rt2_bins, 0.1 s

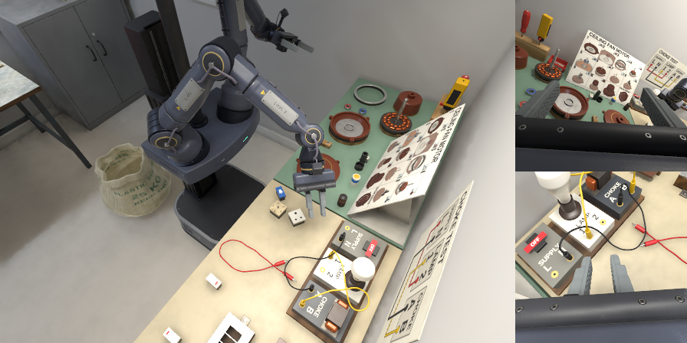R 617 -145 145, 48 -48 -73, -72 -70 -1, 24. L 236 388 282, 99 -13 -7, -9 -90 43, 110. Base. Camera 751 -560 876, -39 47 -79, 80 60 -4

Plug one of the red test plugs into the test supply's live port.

0 125 120 131 149 144 112 198 128 128 128 128 128 128 0 128 128 128
